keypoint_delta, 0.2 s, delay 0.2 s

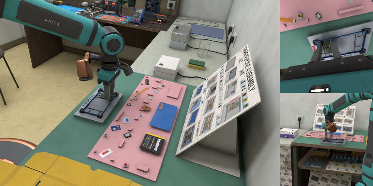R -81 488 711, 0 100 0, -30 0 -95, 31. Camera 523, 5 55 83, 100 -9 0

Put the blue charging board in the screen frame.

R500495501
